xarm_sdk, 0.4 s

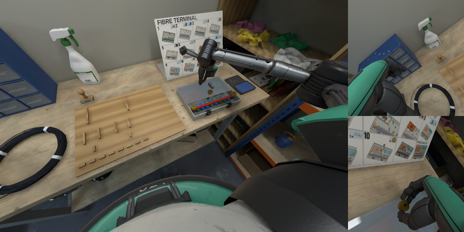R 537 -327 962, -1 1 -100, 68 -73 -1, 22, tips 15 29 124, 23 67 125, 7 66 125, -9 41 57, -22 41 52. L 361 378 1301, 0 -1 -100, -99 -16 0, 96, tips 15 12 123, 21 -106 124, 4 -106 125, -13 -107 122, -28 -104 102. Base. Head -18 52. Camera 95 -23 1362, 54 -19 -82, -30 -95 2
right.set_servo_cartesian([536.6, -326.5, 962.5, -179.2, 0.0, 43.0])
right.set_gripper_position(194)
right.move_thumb(14.7, 29.2, 123.9)
right.move_index(23.4, 66.5, 125.3)
right.move_middle(6.5, 65.5, 124.6)
right.move_ring(-9.2, 41.2, 56.7)
right.move_little(-21.7, 40.8, 51.7)
left.set_servo_cartesian([361.3, 377.9, 1301.5, -180.0, -0.4, -80.6])
left.set_gripper_position(850)
left.move_thumb(15.1, 12.0, 123.1)
left.move_index(21.1, -105.7, 124.2)
left.move_middle(4.0, -106.2, 125.3)
left.move_ring(-12.5, -106.9, 121.5)
left.move_little(-28.1, -104.4, 102.2)
base.move(0.0, 0.0, 0.0)
head.move(-17.6, 51.9)

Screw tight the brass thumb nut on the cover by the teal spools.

right.set_servo_cartesian([535.3, -325.8, 964.3, -179.8, -0.6, 91.1])
right.set_gripper_position(256)
right.move_thumb(14.8, 24.6, 123.9)
right.move_index(23.4, 68.7, 125.2)
right.move_middle(6.5, 68.1, 124.6)
right.move_ring(-10.2, 40.2, 60.7)
right.move_little(-21.8, 40.3, 53.2)
left.set_servo_cartesian([361.1, 377.9, 1301.5, -180.0, -0.4, -80.6])
